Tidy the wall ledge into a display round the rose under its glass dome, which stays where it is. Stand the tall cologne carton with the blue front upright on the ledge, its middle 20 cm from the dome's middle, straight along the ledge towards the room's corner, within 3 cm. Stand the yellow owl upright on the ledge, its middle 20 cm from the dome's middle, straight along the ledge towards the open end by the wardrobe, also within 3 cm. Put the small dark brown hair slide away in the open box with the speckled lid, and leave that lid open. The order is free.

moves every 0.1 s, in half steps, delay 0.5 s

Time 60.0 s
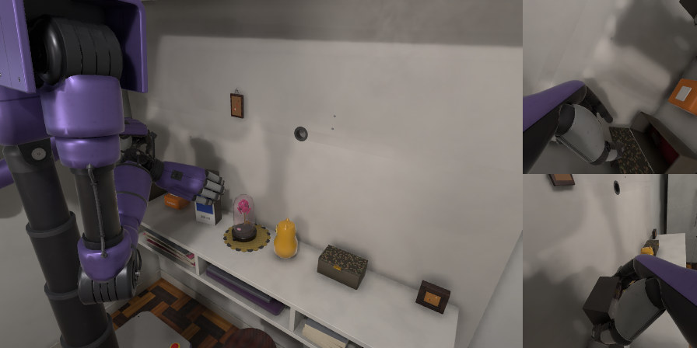C526 R440654541526564572594501465098t526518718i537642719m506642719r478642713l452640691e407637384 L349641592487590542432522430034t527460718i526375720m511424629r483430616l463432605e234633491

Rl500501500
Rl499502500
Rl499503499
Rl499503499
hold
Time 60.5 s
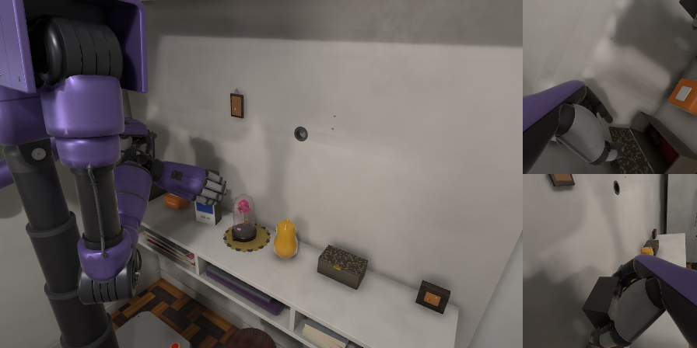C526 R440654541526565572594501465121t526508718i537655719m506655719r478656713l453655691e407637384 L349641592487590542432522430034t527460718i526375720m511424629r483430616l463432605e234633491

Rl500501500
Rl500501500
R499500498
hold
hold
hold
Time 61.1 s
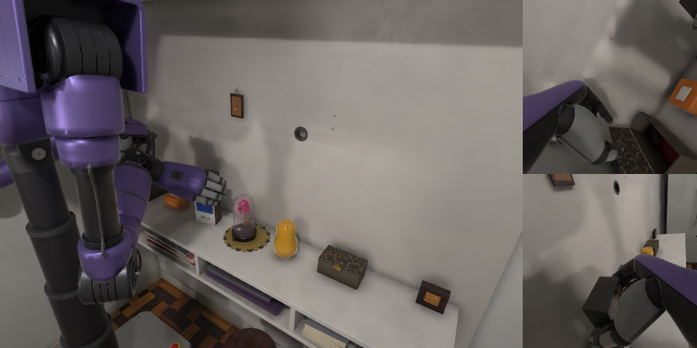C526 R440654541526565572594501465121t526508718i537655719m507655719r478656713l452659690e407637384 L349641592487590542432522430034t527460718i526375720m511424629r483430616l463432605e234633491

R498494494t500494500i500506500m500506500r500506500l500505498
R496490488t500493500i500508500m500507500r500508500l500506498
R490480475502498499500
R486468463502496499500
R481450446502492496500m500501500e521498468
R480440435504486495500e538494451
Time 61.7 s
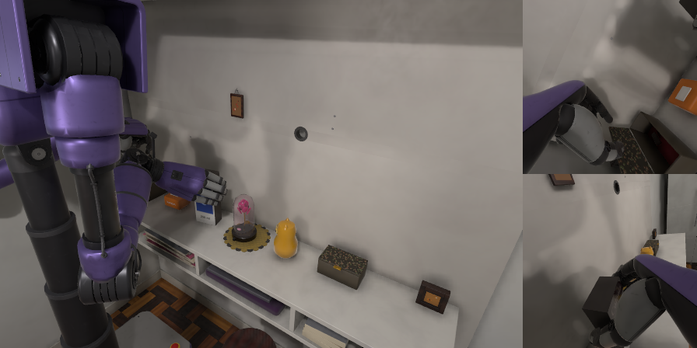C526 R440654541526565572594501465121t526508718i537655719m507655719r478656713l451660690e407637384 L349641592487590542432522430034t527460718i526375720m511424629r483430616l463432605e234633491

R489430430505478494500e562488429
R496426430508474494500e579482419 L499498496
R493426432516482498500e563480425
R482434438518490501500e536482439
R479450453514496502500e514488466
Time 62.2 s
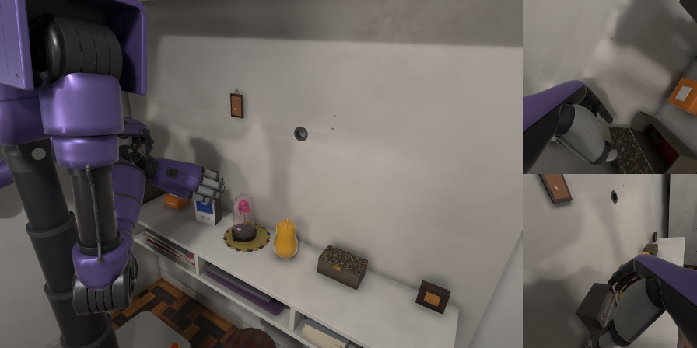C526 R437645531524564573595499470135t526501718i537662719m507662719r478663713l451665688e408637376 L349641592487590541432522430034t527460718i526375720m511424629r483430616l463432605e234633491

R483470472e508496494
R493488491e505504514
Re505508519
hold
R498498497502500499500
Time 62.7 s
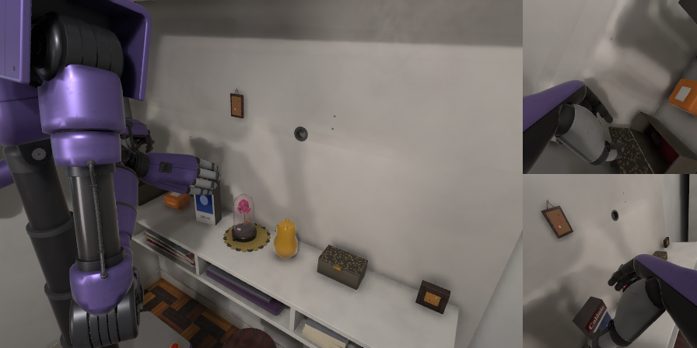C526 R433626515512556582599500486135t526501718i537663719m507662719r478664713l451665688e422631352 L349641592487590542432522430034t527460718i526375720m511424629r483430616l463432605e234633491

hold
hold
hold
hold
hold
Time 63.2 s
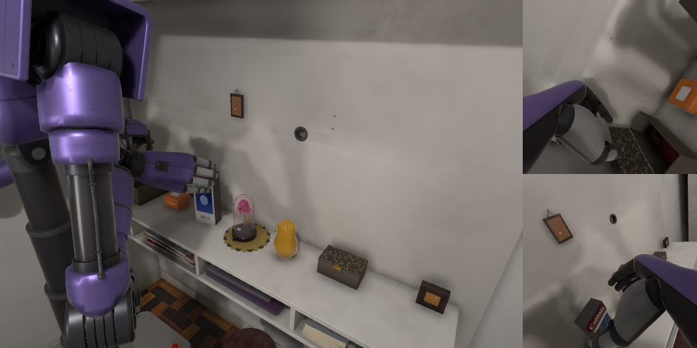C526 R432624513512555583599501486135t526501718i537663719m507662719r478664713l451665688e422629349 L349641592487590541432522430034t527460718i526375720m511424629r483430616l463432605e234633491

hold
hold
hold
hold
hold
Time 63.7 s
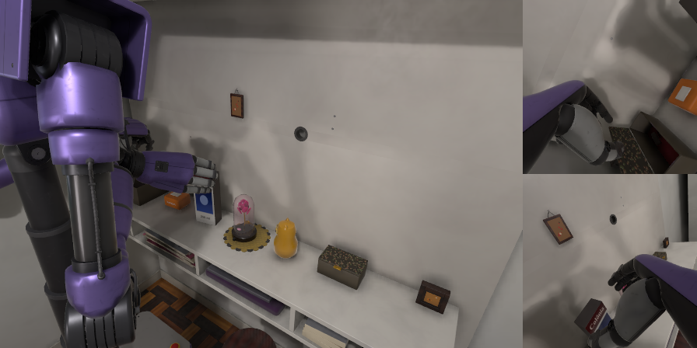C526 R432623513512554583599500486135t526501718i537663719m507662719r478664713l451665688e422629348 L349641592487590541432522430034t527460718i526375720m511424629r483430616l463432605e234633491

hold
hold
hold
hold
hold
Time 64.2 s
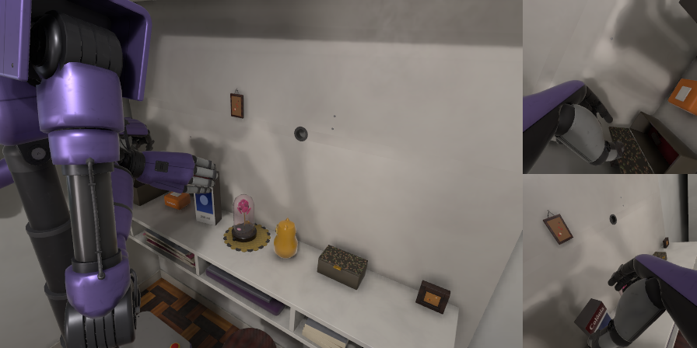C526 R432623513512554583599500486135t526501718i537663719m507662719r478664713l451665688e422629348 L349641592487590542432522430034t527460718i526375720m511424629r483430616l463432605e234633491

done
